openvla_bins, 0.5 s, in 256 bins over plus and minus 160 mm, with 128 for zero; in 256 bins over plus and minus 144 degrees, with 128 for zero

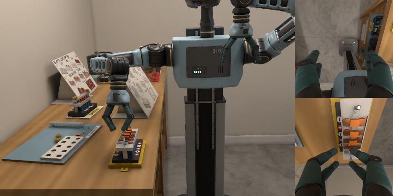R -103 105 1124, 2 100 -2, 99 -2 -11, 28, tips 19 -22 131, 19 22 131, -19 20 131, -19 -20 131. L 356 -154 1201, 5 96 28, -99 3 10, 112, tips 19 66 131, 19 -66 131, -19 -66 131, -19 66 131. Base. Camera 1390, -5 -96 -28

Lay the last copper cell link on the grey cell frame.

61 128 192 128 130 128 65 128 128 128 128 128 128 128 129 128 128 127 128 128 128 128 128 128 128 255 128 128 128 128 128 128 128 128 128 128 128 128 128 128 128
